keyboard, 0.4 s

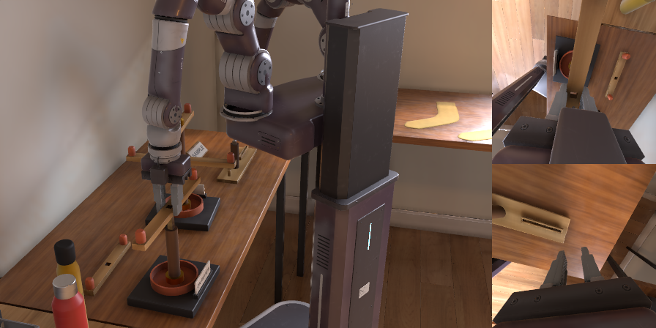R 24 753 1923, 0 100 1, -23 -1 97, 30. L -172 635 1113, 0 100 1, -96 0 29, 28. Base. Camera 856, 0 43 90, 100 1 0

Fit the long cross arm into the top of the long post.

L> f8 x10
